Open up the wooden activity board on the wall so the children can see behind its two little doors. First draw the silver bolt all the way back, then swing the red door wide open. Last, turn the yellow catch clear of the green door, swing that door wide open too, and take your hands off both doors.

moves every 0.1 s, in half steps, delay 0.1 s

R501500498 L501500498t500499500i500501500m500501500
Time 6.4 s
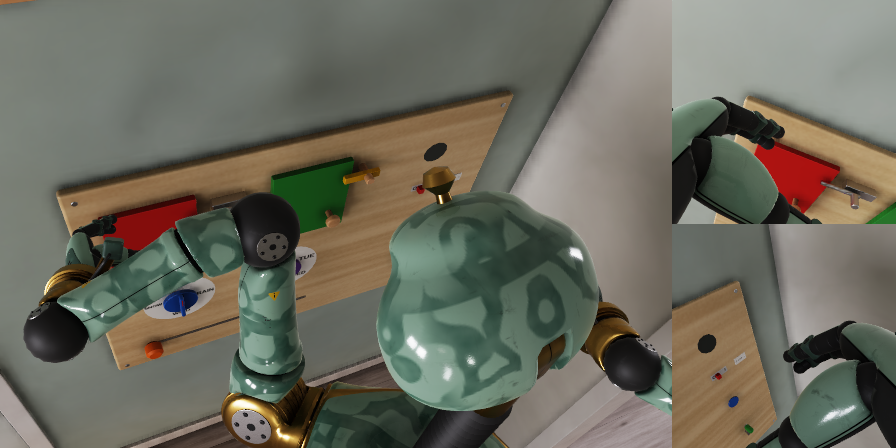C552 R591670366441561553569504572081t513490603i518589604m503590605e641645287 L461661361557550565581481444080t513510603i518411604m503411605e500623341

L500510504503506508500t500491501i500509501m500509500
L502526516507514520500t500489501i500513501m500512500
R500500496 L504542526511522531500t500485501i500514501m500512500
L507554535515528541500t500488500i500512500m500512500
L509560541518530546500t500488500i500511500m500512500
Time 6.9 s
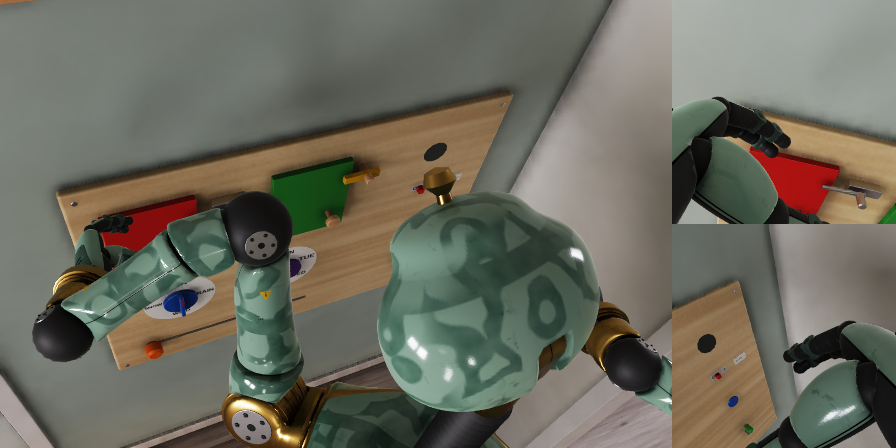C552 R591670366441561553569504572081t513490603i518589604m503590605e641645287 L462668366556556562575499433061t513498605i518425606m503423605e499623341

L512564540517530548500t500498500i500501500m500505500
L514564538519530549500t500490500i500505500m500503500
L519564538520528550500t500497500m500504500
L524566536522526550500t500496500m500505500
L527566535522524552500t500494499i500505499
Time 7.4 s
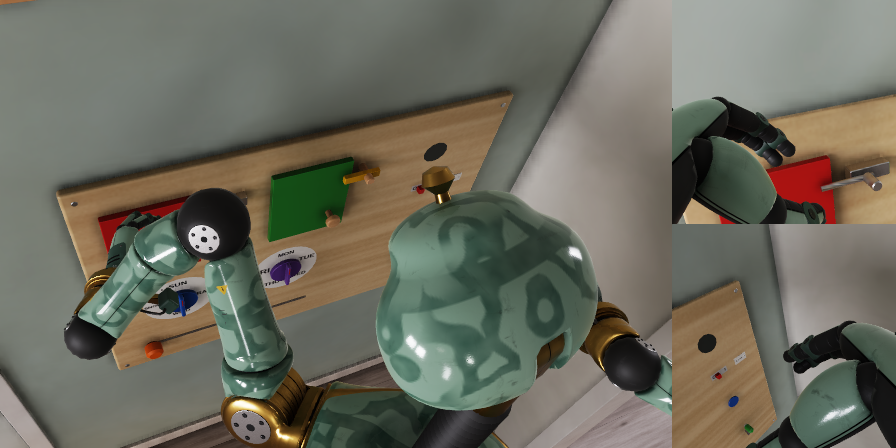C552 R590670366441561553569504572081t513490603i518589604m503590605e641645287 L466688379542569559540545420040t513487605i518434606m504433605e485629345

L529564534523520553500t501483497i500511498m500506499e461540531
L534560532523516553500t500496499i500504499m500502499
L539554527522512550500t500504501i500497501m500499500
L539546521520508545500
L533536514514506538500m500498501
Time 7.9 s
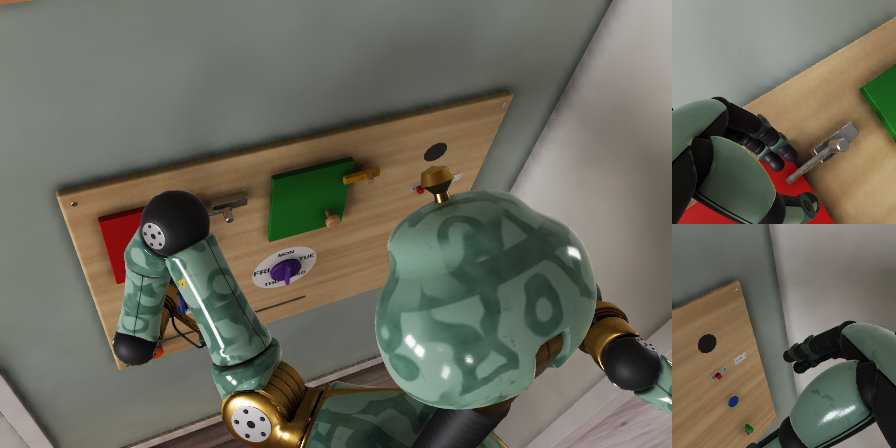C552 R590670366441561553569504572081t513490603i518589604m503590605e641645287 L474703388519570569505570428032t513482604i518438605m504436605e477638351

L528528510511504531500t500503500
L520518504507502520500
L507506499503500508500
L501500498501500503500
L501498498
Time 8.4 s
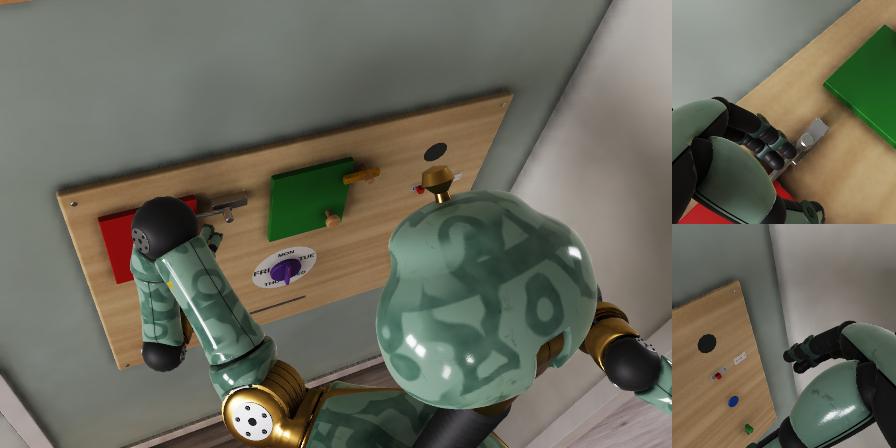C552 R590670366441561553569504572081t513490603i518589604m503590605e641645287 L479709391507567574489574434038t513486605i518436606m504435606e472646355

hold
L501502507502494501500
L501508524504486500500
L501510533505482498500
L502508531505478498500
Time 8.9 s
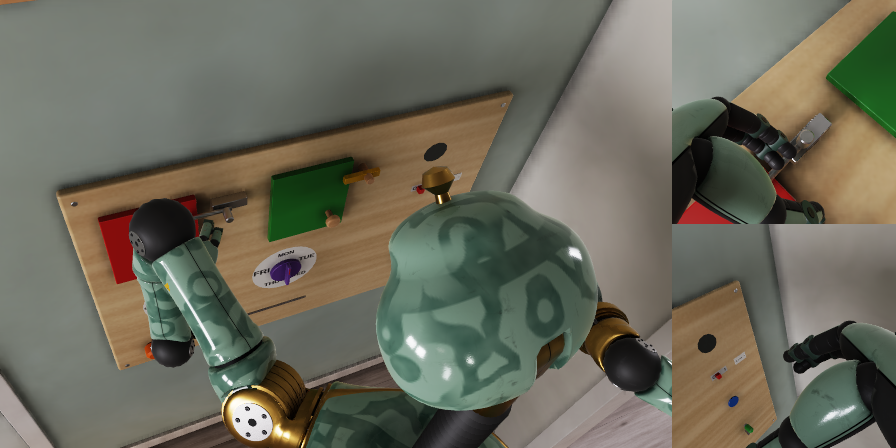C552 R590670366441561553569504572081t513490603i518589604m503590605e641645287 L478710396501565576495576435038t513486605i518436606m504435606e471647355

L501504524503480497500
L499502517502484496500
L507500514502488496500
L521500513502494496500
L529500514m500499500
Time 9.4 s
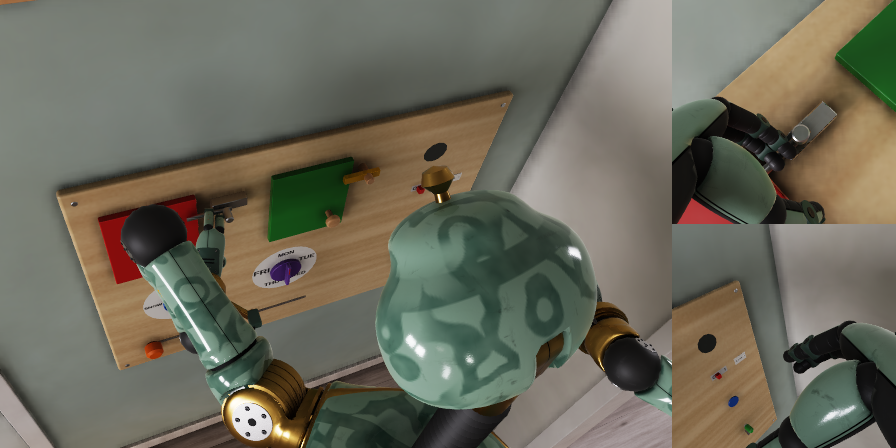C552 R590669365441561553569504572081t513490603i518589604m503590605e641645287 L480711402492564576507577436037t513486605i517436606m504436605e469650355

L533498514501504498500
L537498515501506498500
L541498517501506498500i502498500m500498500
L539498516498506499500i502497500
L531498513498506499500m500497501e499504502
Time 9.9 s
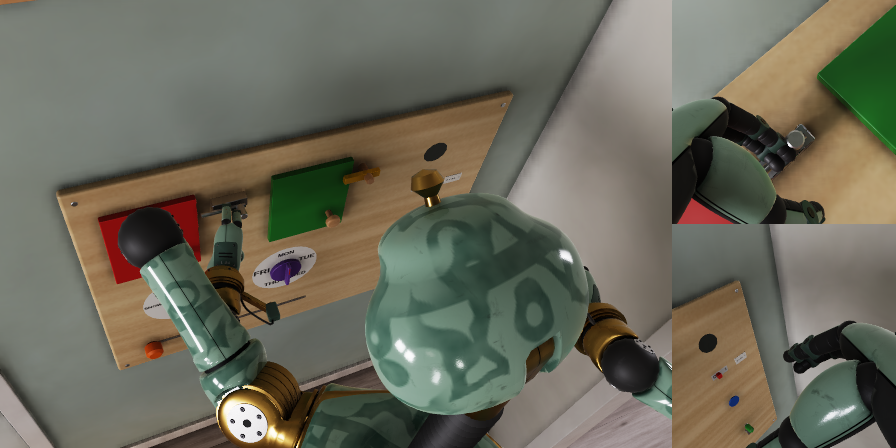C552 R590669365441561553569504572081t513490603i518589604m503590605e641646287 L487711405495564576507577436036t513486605i516438605m504437605e470652356

L521500507i503496500
Li504495500m500496501
L514498504
Li504495500m499496501
hold
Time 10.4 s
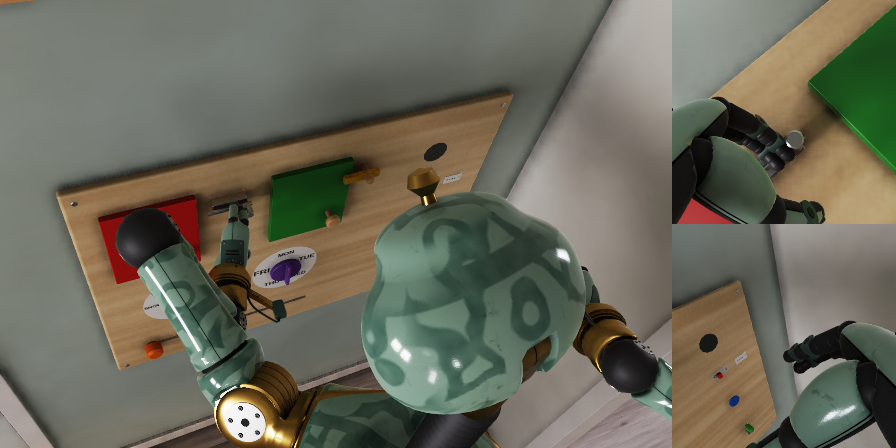C552 R590669365441561553569504572081t513490603i518589604m503590605e641646287 L488711406496565576508576436036t513486605i516437605m504437605e469653357

L507498499506508502500i504494501
L496500490512516503500m499495501
L482504482518522503500i505494501
L468508472521528502500i505495501e475530487
L457520467519530501500i503498500m500498500e464540478
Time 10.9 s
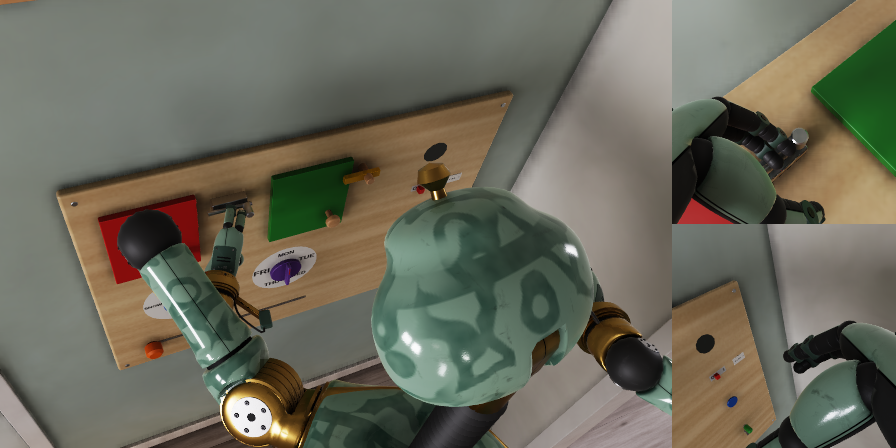C552 R592670366441561553569505572081t513490603i518589604m503590605e641646286 L487712404504557582499582443041t513486605i520432606m503433606e468655356

L450532468517530501500i498503500m500502500e462552478
L447540471517530501500m500503500
L450542470516530502500i497504500
L455540473517526505500
L462538476522522505500
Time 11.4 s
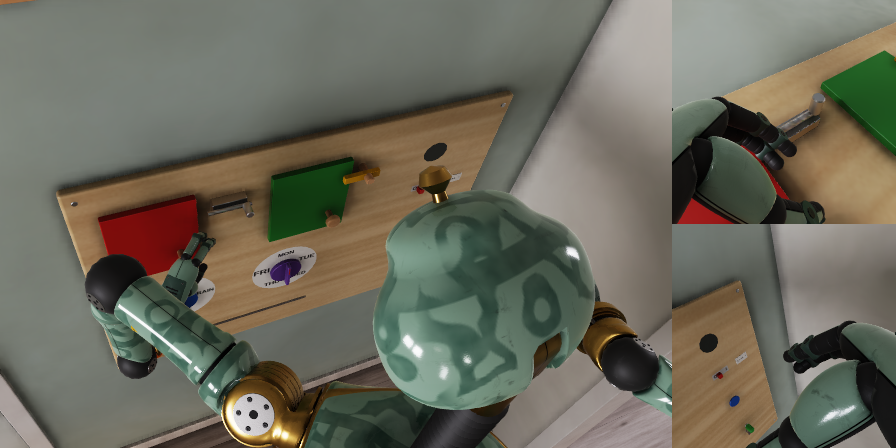C552 R590669366441561552569504573081t513490603i518589604m503590605e641645287 L473721396529542586484591461039t513486605i518435606m503435606e457669349

L475534483523510503500
L482528490523494501500
L487522495525484497500
L489518495522478494500
L487510499518474494500
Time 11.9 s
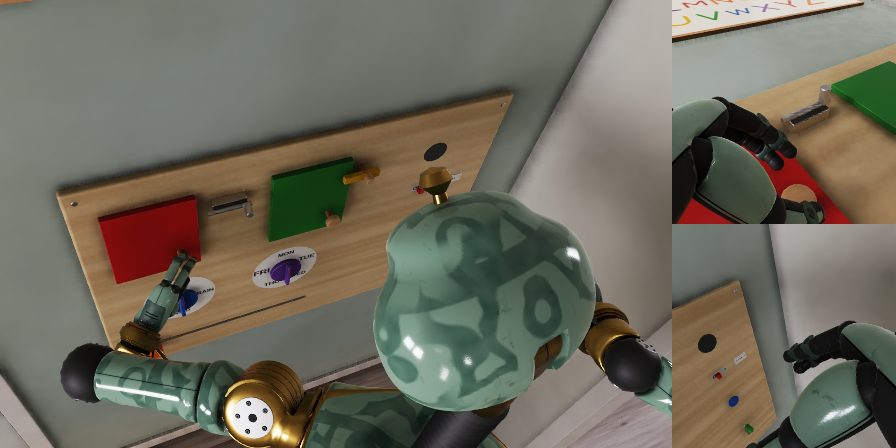C552 R590669365441561553569504572081t513490603i518589604m503590605e641645287 L467729393527522594484597482038t513486605i518436606m503435606e451691330

L487504501510470496500
L490500509505472493500
L497500518501476492500
L503500525499482493500
L505502524498486495500
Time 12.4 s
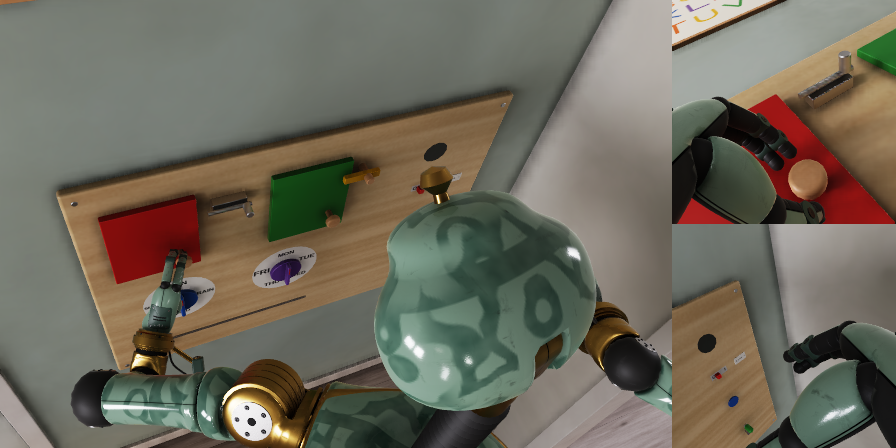C552 R590670366441561553569504572081t513490603i518589604m503590605e641645287 L464730398503514599494599486038t513486605i518436606m503435606e454700325

L504502517497492497500
hold
R501500498 L502500501
Lm501500500
Li500502500m501501500
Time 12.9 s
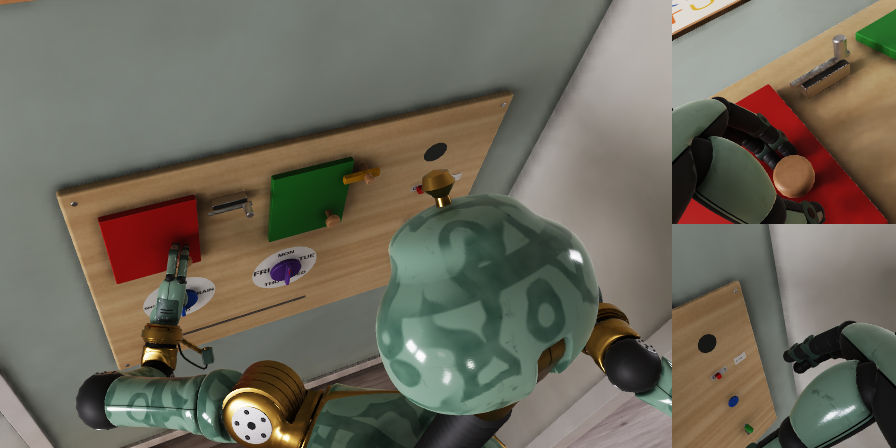C552 R590669365441561553569504572081t513490603i518589604m503590605e641645288 L464730400499515599496599485038t513486605i518436606m503435605e454701326

Lt500491500i500510500m500510500
Lt500497500i500503500m500501500
Lt501486498i499509498m500505499
Lt502476492i499516494m500508497
Lt503470489i499520493m500511497
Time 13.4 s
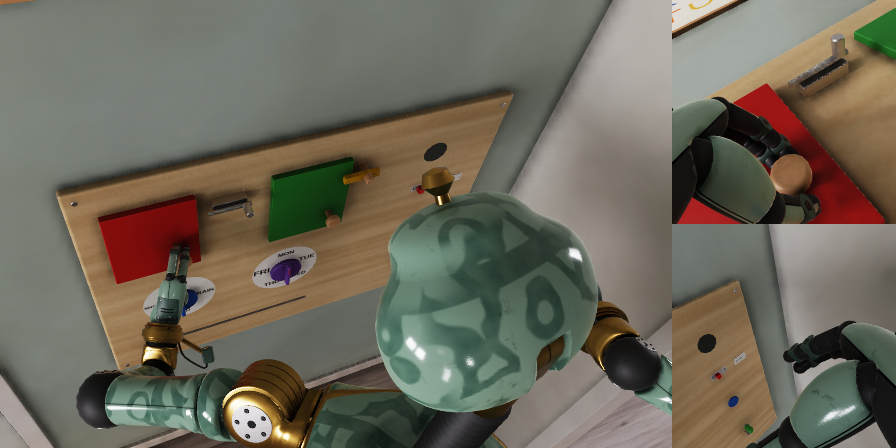C552 R590670366441561553569504572081t513490603i518589604m503590605e641645288 L464730401500516599496599484019t513476604i517447604m504442604e454701326

hold
Lt502484494i500508498m500502500
Lt503483494i500509497
Lt503480492i500511496m500501501
Lt503483494i499509497m500500501
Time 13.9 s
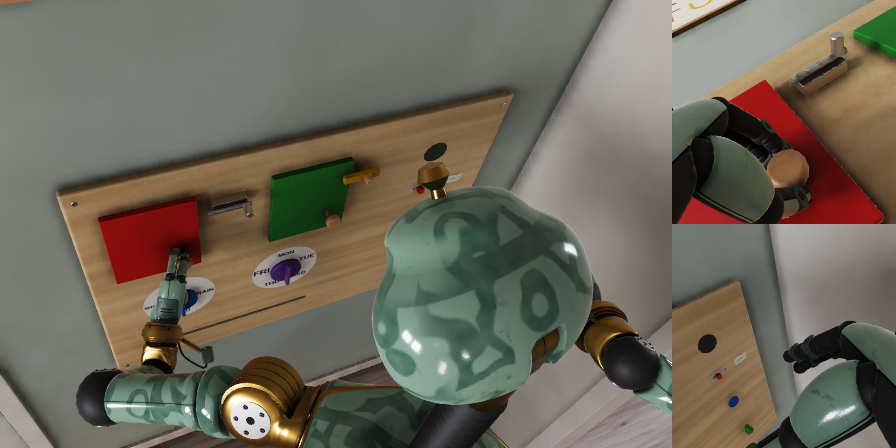C552 R590669366441561553569504572081t513490603i518589604m503590605e641645287 L464730401500516599496599484010t513473603i518451603m504449603e454702326

hold
hold
L501496492501496498500t503485494i500507497m500498501
L504496486502492496500t503487496i500506498m500497501
L506496476502488494500t503489496i500505498
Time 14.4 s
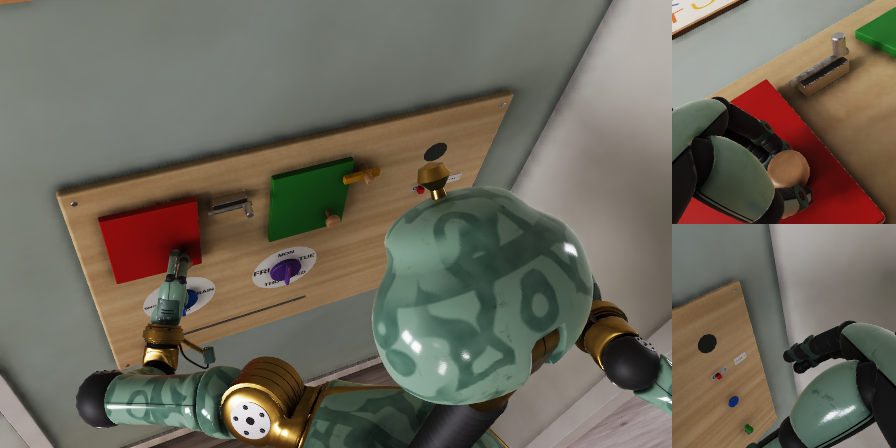C552 R590670366441561553569504572081t513490603i518589604m503590605e641645287 L464730400498515599498599485011t512473603i517451603m504449603e454702325

L507496468504484491500t503492498i500503499m500496501
L505496457501482487500t502496499i500499500m500498501e501508472
L504496443497482486500t503492498i500501500m500500501
L497496434493488486500m500501500
L486496429490496487500
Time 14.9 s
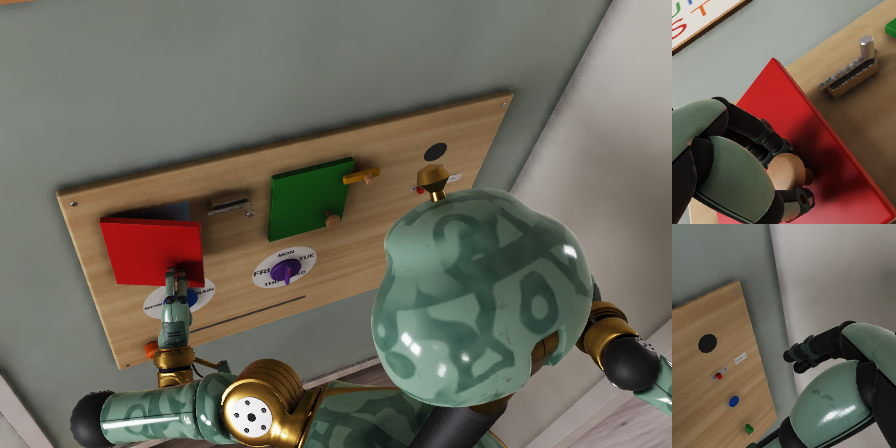C552 R590669366441561553569504572081t513490603i518589604m503590605e641645287 L464730387484517597512598485015t512475604i518449604m504446605e453701317

L475496431490510492500t504488497i499504499m500501499e482456480
L465496433493522497500t504486496i499505498m500502499e485456474
L457496441494528500500t503484495i500506498e489464474
L454496450496532500500t502483494i500507497m500502499e494476484
L452498460496530500500t500484494i500508497m500502499e498486490
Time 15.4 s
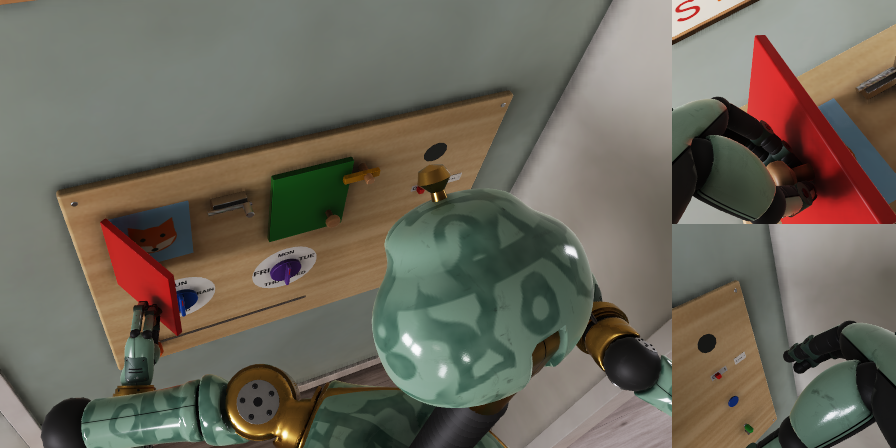C552 R591670366441561553569504572081t513490603i518589604m503590605e641646287 L455730372501524597512596476010t516472603i517451603m504448603e450692312

L452500469494526500500e499496491
L455498477493520501500t500484494i500509497m500504499
L458498482490514502500t500485495
L463498489493510501500t500486495m500504499
L469498491495508502500t499489496i500507498m500503499
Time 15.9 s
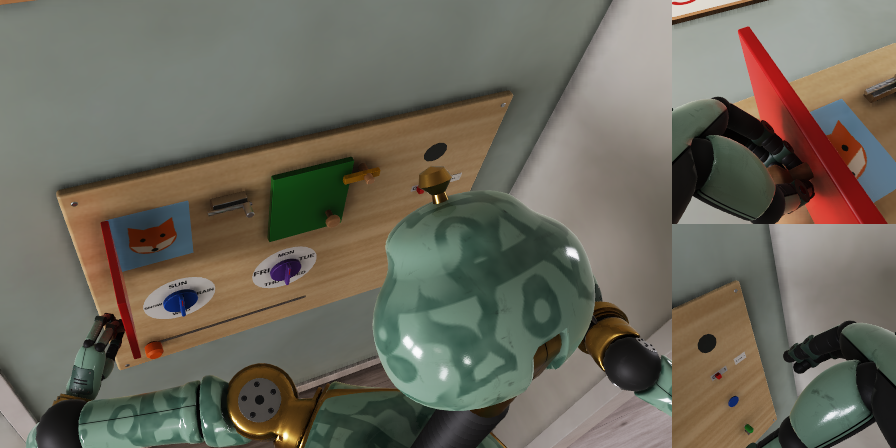C552 R591670366441561553569504572081t513490603i518589604m503590605e641645287 L443730365522531592505594467008t515471603i518452603m504448604e450690311

L479498493496504500500t499492498i500504499m500502500
Lt499495499i500502500m500502500
Lt499498500i499500500m500501500
Lt499501500i500498500m500500499
Li500499500
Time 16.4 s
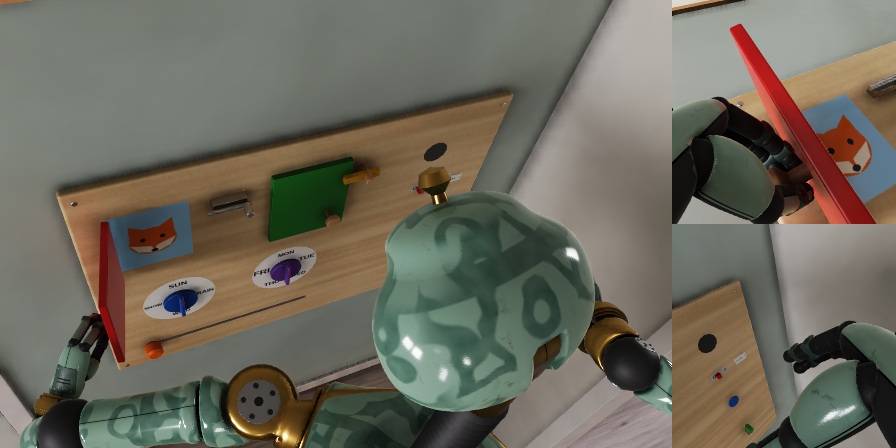C552 R590670366441561553569504572081t513490603i518589604m503590605e641645287 L440730365524533591504594465010t513472604i517451604m504448605e450690311

Lt500501500i500499500
L502500496
L502498494t500498499m500501500
L502498494
Lt500498500m500501500
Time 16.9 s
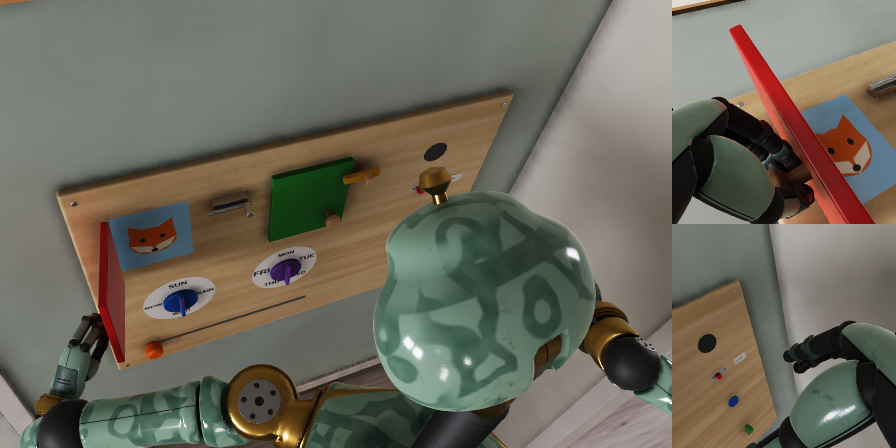C552 R590670366441561553569504572081t513490603i518589604m503590605e641645287 L440730364524533591504594465012t513473603i517450604m504447605e450690311

Lt500497500i500502500
Lt500495499i500504499m500503499
Lt500496499i500503499m500502499
Lt500499500i500500499m500501500
L500498496t500502500i500498500m500499500
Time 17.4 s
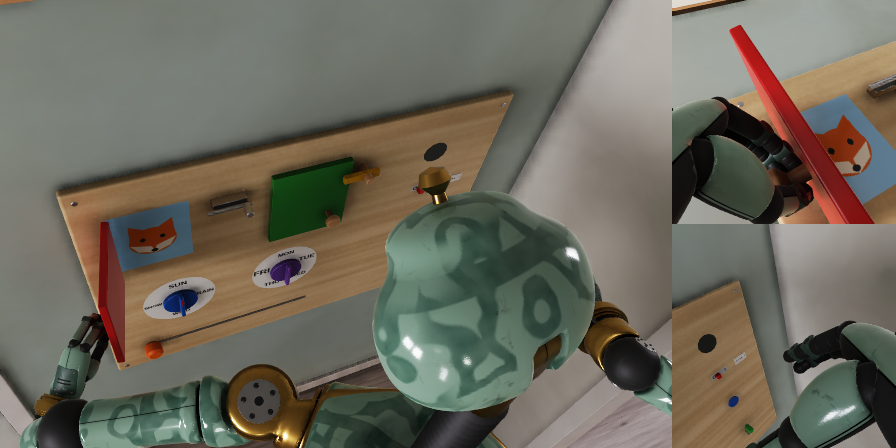C552 R590670366441561553569504572081t513490603i518589604m503590605e641645287 L440730364524533591504594465010t513472604i517450604m504447605e450690311

L498498495t500503500i500496500m500497500
L495498491499500502500t500504500i500496501m500496500
L489498480494496504500t500505500i500495501m500495500
L486498466488490504500t500510501i500490501m500490500
L498498443482484506500t500509500i500491500m500491499e497458466
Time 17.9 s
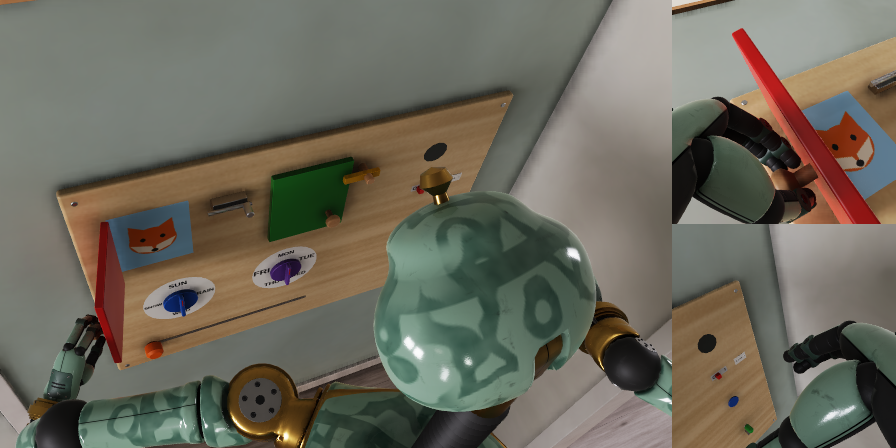C552 R590670366441561553569504572081t513490603i518589604m503590605e641645287 L438730361521536591503592462022t513477604i517445605m504440606e449689311

L519494428482482508500t500507500i500492500m500493499e503442445
Re500498500 L553482435481484509500t500504500m500499500e503428456
Re500498500 L583474461484488508500e503426482
L594472504486494507500e500438511
L588474543491502507500m500502500e497454527
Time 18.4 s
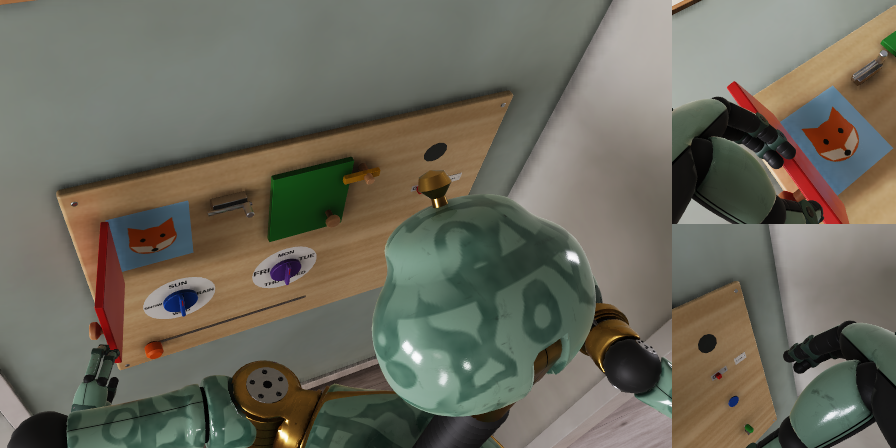C552 R590669365441561553569504572081t513490603i518589604m503590605e641645287 L450726347505553585504585447038t512485604i517436605m504434605e450673301

L581482566495510507500m500501500e496474531
L576490577500512504500
L574494578505514504500
L572494578507514505500
L572496578507514505500
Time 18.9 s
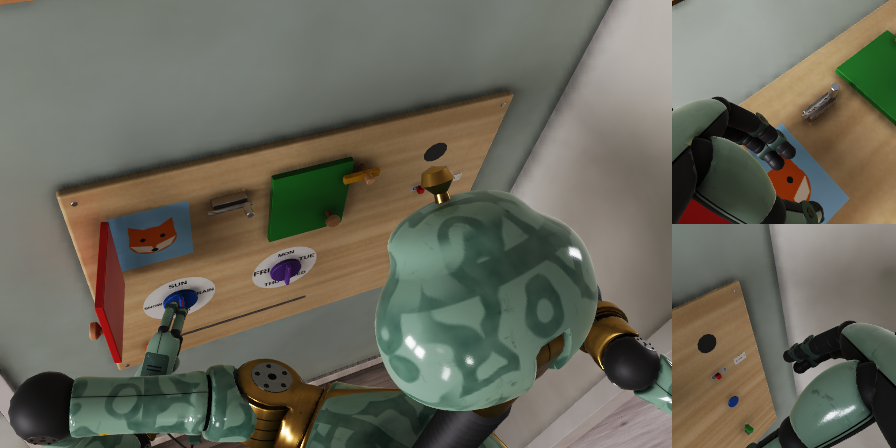C552 R590670366441561553569504572081t513490603i518589604m503590605e641644288 L471723367509555583494584445037t512486604i517436605m504435605e448667310

L572496576509512504500
L574496576509510504500
L577498575511510505500
L580498574511508505500
L580496572513504505500
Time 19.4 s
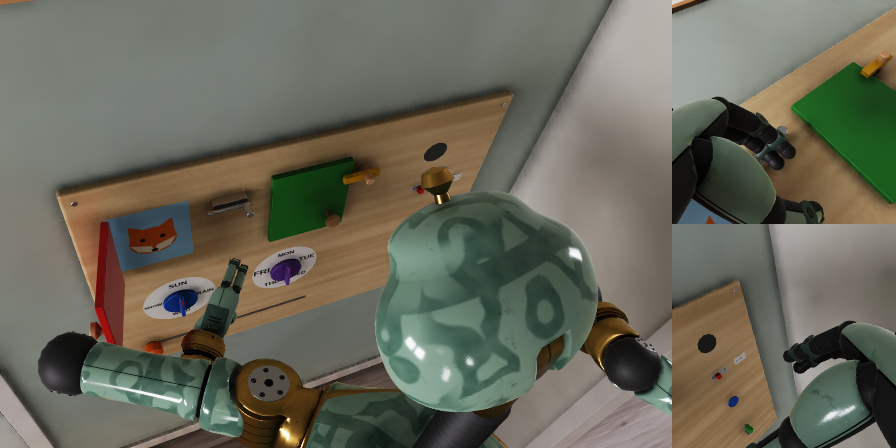C552 R590670366441561553569504572081t513490603i518589604m503590605e641645287 L494722391515548587485588454037t513486604i517436605m504435605e450679333

L580496568513502505500e560524622
L583494565514498504500e567524604
L584494563514494504500
L585494561514490502500
L588492560513486501500
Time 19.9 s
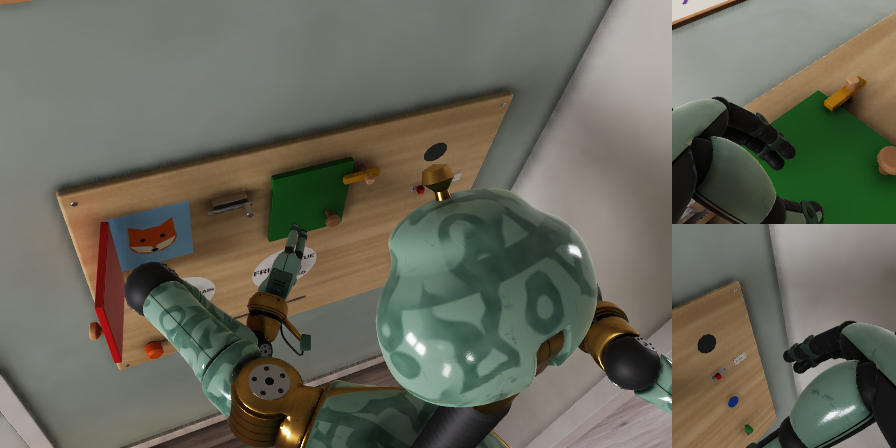C552 R591670366441561553569504572081t513490603i518589604m503590605e641645287 L516720410510537593483592465037t513486604i517436605m504435605e469686362

L587492562511482500500
L580492562510476498500
L569494557508472497500
L543498548503474497500
L515502537502476496500
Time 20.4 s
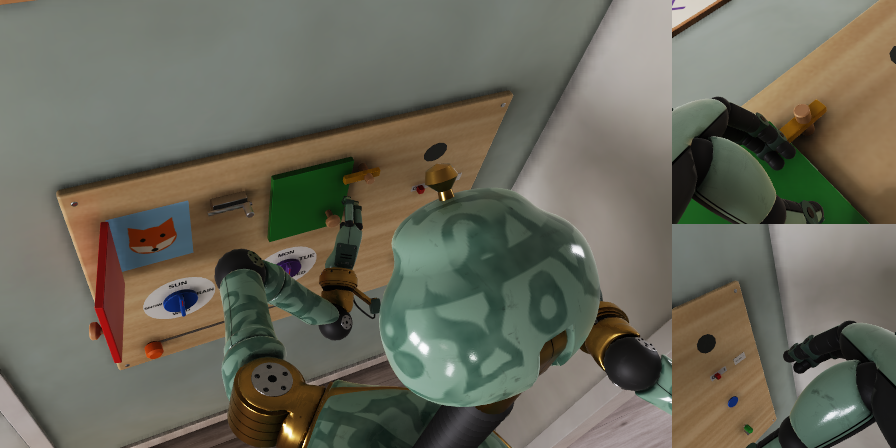C552 R591670366441561553569504572081t513490603i518589604m503590605e641645287 L535719425492530595491595470037t513486604i517436605m504435605e491692371

L500504526500480496500
L495504517500486496500
hold
hold
hold
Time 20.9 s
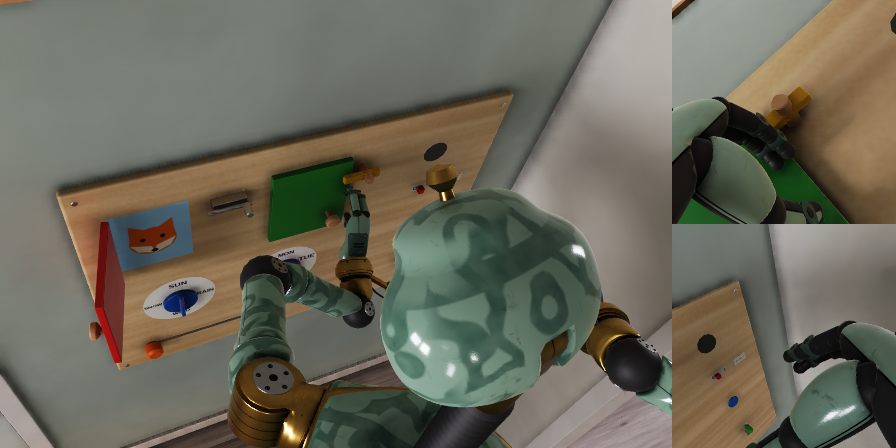C552 R591670366441561553569504572081t513490603i518589604m503590605e641645287 L535721431480530593497595469037t513486604i517436605m504435605e500696371

hold
hold
L496498498
L494498498
hold
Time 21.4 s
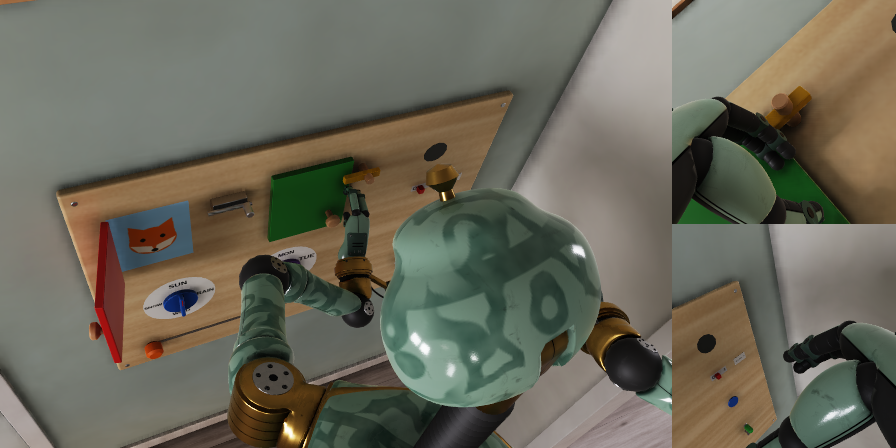C552 R591670366441561553569504572081t513490603i518589604m503590605e641645287 L535720431480530593497595469037t513486604i517436605m504435605e500696371

hold
L499498497
L498486499503498499500
L496474500505496498500
L496464500505496498500e497492503
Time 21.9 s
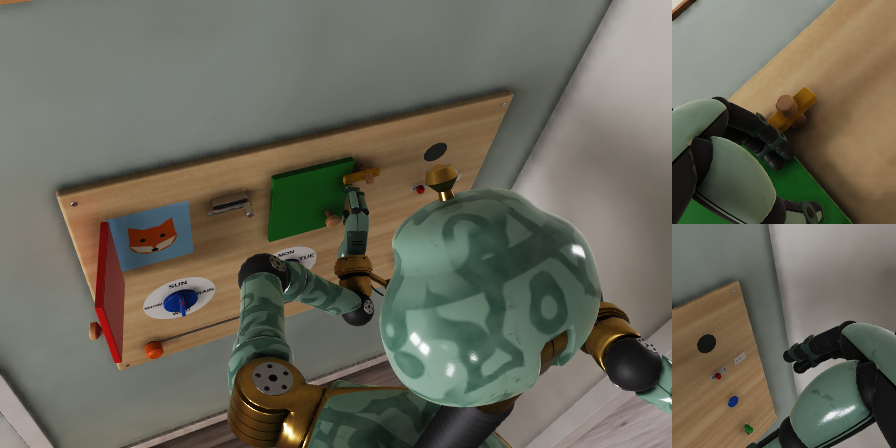C552 R591670366441561553569504572081t513490603i518589604m503590605e641645287 L535718431479529593498595470035t513486604i517436605m504440604e500694372

L496454500505498498500
L499454502505498498500m500492501
L503456503m499490501
L510462506503502499500i501497501m499490502
L516470509i501494501m499492501
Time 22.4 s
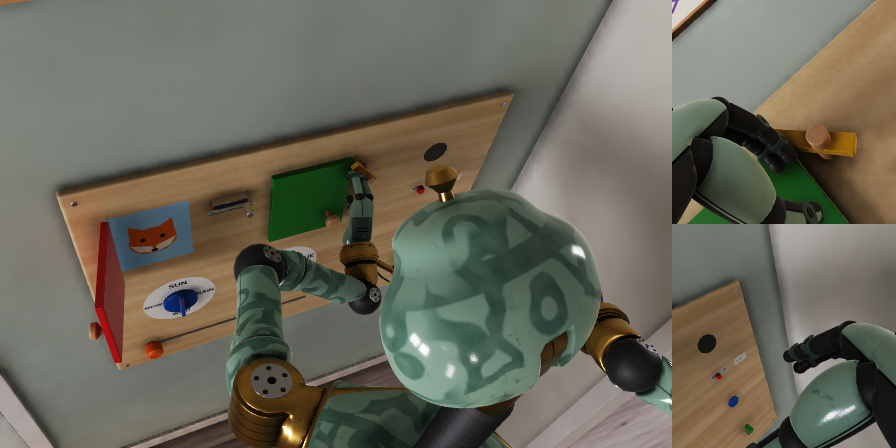C552 R590669365441561553569504572081t513490603i518589604m503590605e641645287 L535707432478526594500596473034t513486604i517443604m503435605e498690373

L520478508500504500500i501490502
L521484507i502486502m500501500
L517490505i502485502m501502500
L512496503499502502500i502487501m501503500
L509498499i503489501
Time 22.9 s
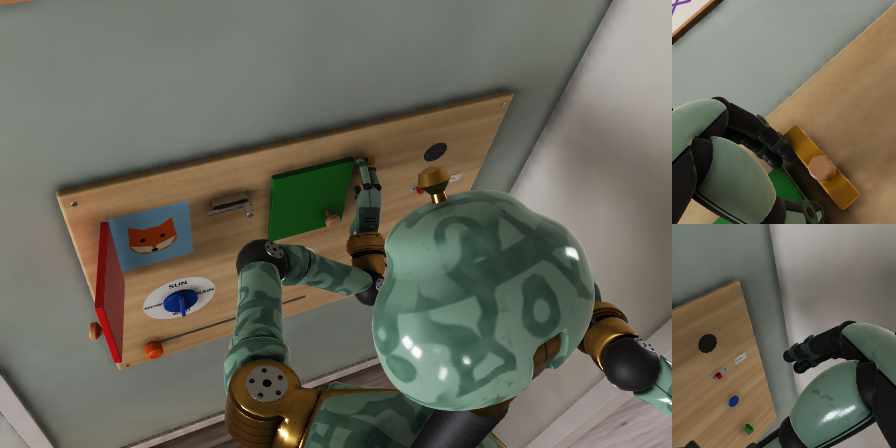C552 R590669366441561553569504572081t513490603i518589604m503590605e641645287 L538704433479526594500596473037t513486604i517438605m503434605e500688373

Li503488501
L508500497500504500500
L497508477501510498500i504490500
L484520456499514497500i504491500
L471546455494514498500
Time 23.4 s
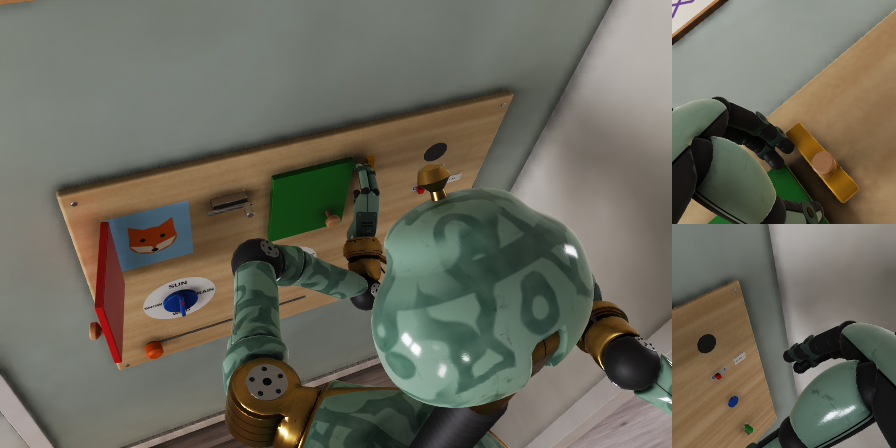C552 R591670366441561553569504572081t513490603i518589604m503590605e641645287 L537706430484527595500596473041t513486604i519428606m504435605e498688373

L463568465493512497500i499505500
L460576472493510497500i498508499e475536483
L465574479492508499500i498508499
L475562498494510500500
L485546515497512497500i499502500
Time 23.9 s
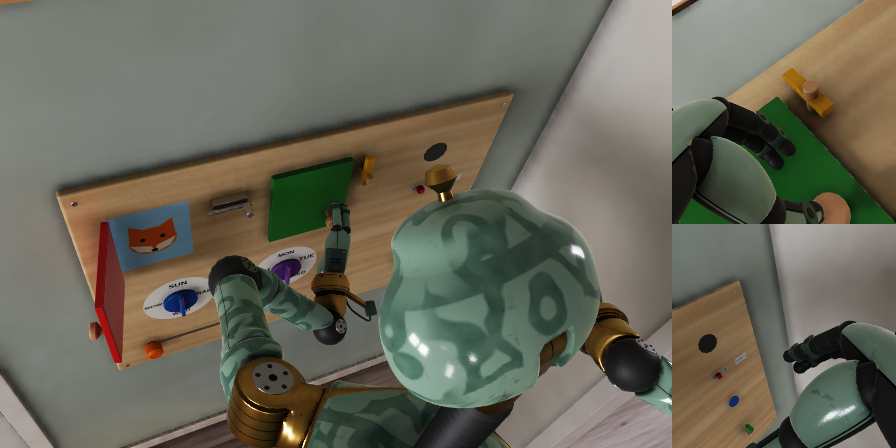C552 R590669365441561553569504573081t513490603i518589604m503590605e641644287 L528726424496533594498594467038t513486604i518435605m504435605e489696369

L496526526497512497500
L502510527498510499500
L501502513500506500500
hold
hold
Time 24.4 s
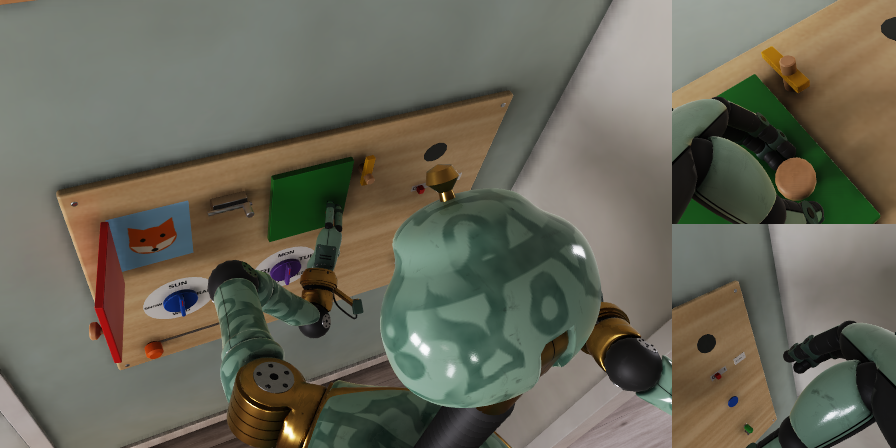C552 R591670365441561553569504572081t513490603i518589604m503590605e641645287 L528730429504534594497594466037t513486604i518435605m504436605e489697369

hold
Lt500496500i500504500m500503500
Lt500489500i500511500m500511500
Lt501493499i500504500m500502500
Lt501483496i500510498m500505499
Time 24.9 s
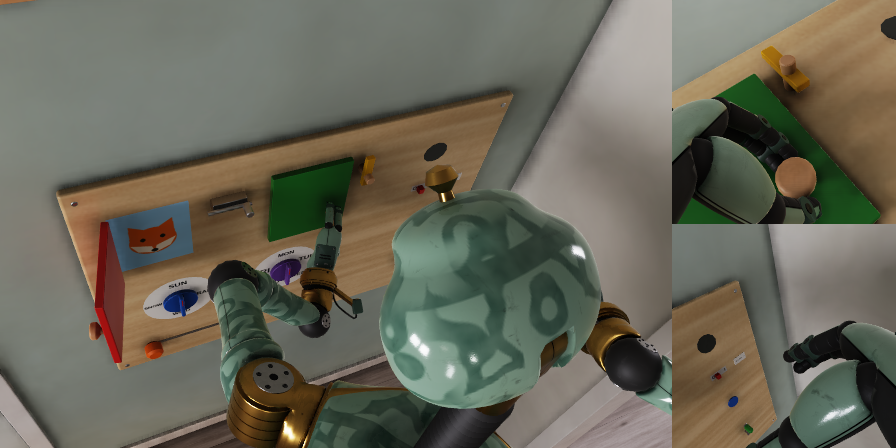C552 R591670366441561553569504572081t513490603i518589604m503590605e641645287 L528730429504534594497594466026t513481604i518441605m504442605e489697369

L499498497t503474491i499515495m500506497
Lt503472489i499516494m500509497
Lt503472489i500514495m500508498
Li500515495m500506499
Lm500505499
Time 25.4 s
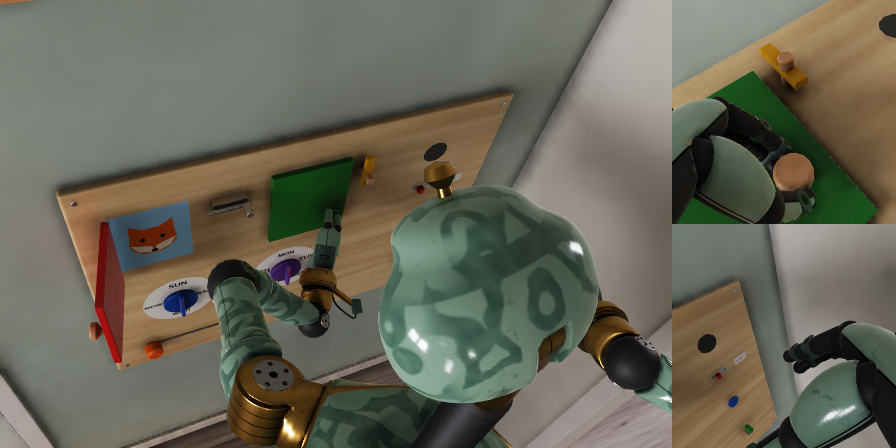C552 R591670366441561553569504572081t513490603i518589604m503590605e641645287 L528730429504535594497594465016t513476604i518447604m504448603e489697369

Lt503472488
Lt503473489i499513495
Lt502476491i499511496m500502499
Lt502478492i500510496
Lt502480493i500508497m500501500
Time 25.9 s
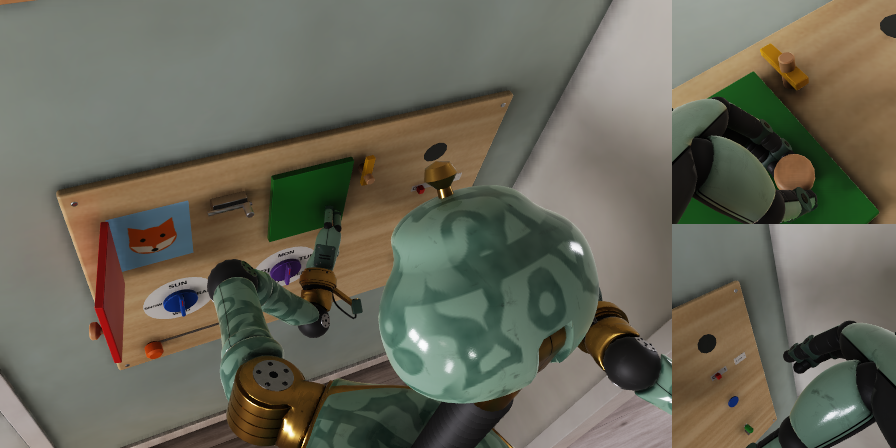C552 R591670366441561553569504572081t513490603i518589604m503590605e641645287 L528730429504535594497594466016t513477604i517448604m504448603e489697369

Lt501481494
L501494487501506498500t501482494i500507498
L502496475502512496500m500500499
L502496460500516496500t501483495i500507498m500499500
L499494450500522496500
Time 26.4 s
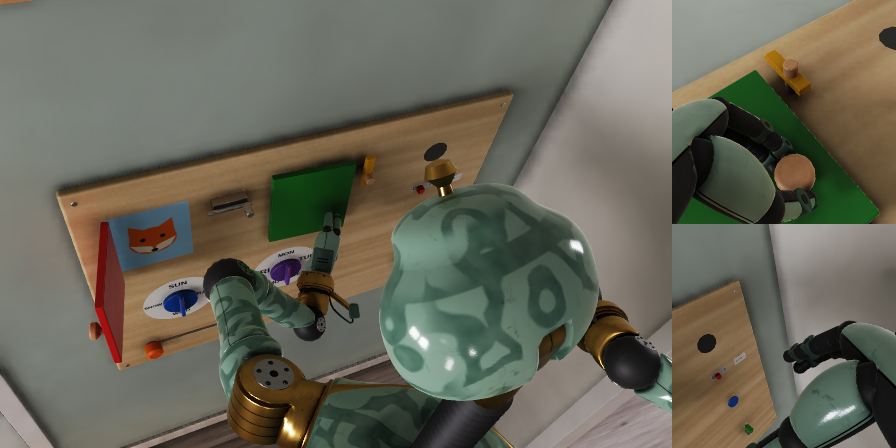C552 R591670366441561553569504572081t513490603i518589604m503590605e641645287 L528730426510534593497594466016t513477604i518447605m504448603e487696368

L493494439500528494500t501481494i499508497m500501500
L485496431500532494500t502479493i499508497
L472496428500532494500e451490477
L461496427501530492500e447490471
L452496432500528494500
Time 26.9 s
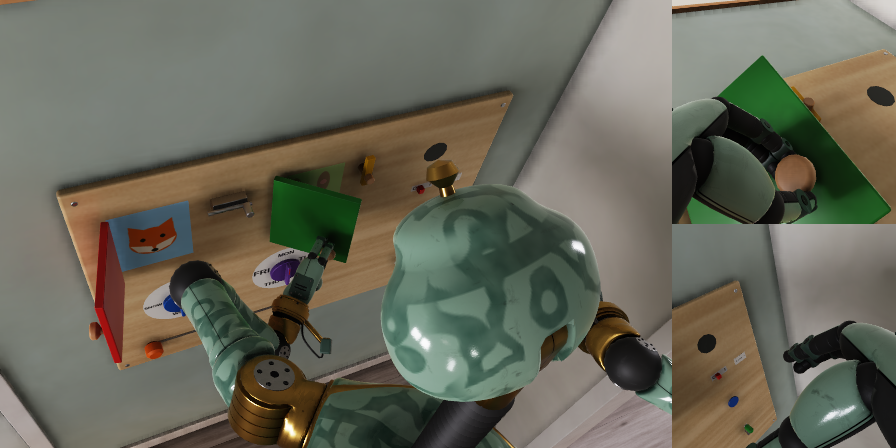C552 R591670366441561553569504572081t513490603i518589604m503590605e641645287 L525730409537534587493594466016t512477604i518448604m504449603e476693364

L447496441502526496500
L446496454503520499500t503480493i500506498
L448496463500516500500
L452496474499510502500t504480494
L458496480499506502500t505481494
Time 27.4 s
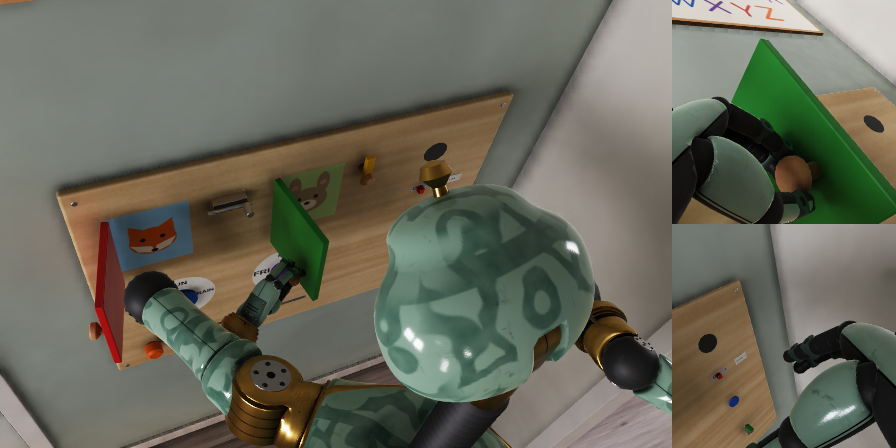C552 R590670366441561553569504572081t513490603i518589604m503590605e641645287 L511730396554533578488594468016t511477604i518449604m504448603e464689356

L466496484499506502500
L473496487t505482494i499505498
L485496489
L495494491500500500500t506483495i499504499
hold
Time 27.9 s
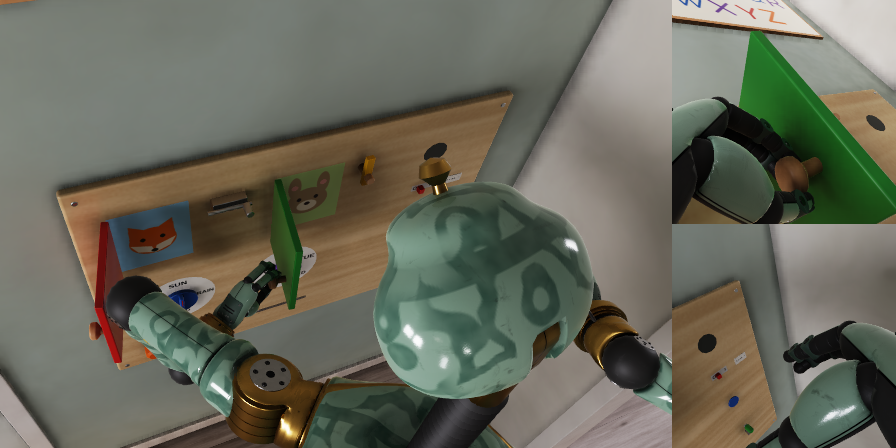C552 R590670366441561553569504572081t513490603i518589604m503590605e641645286 L503730394556534575486594468016t511477604i517448604m504447604e460686352

Lt506482494
Lt505486496i500504499
L501496492t502495499i500501500m500501500
L499496491t500501500i500499500m500499500
L498496490t500502500i500498500m500498500
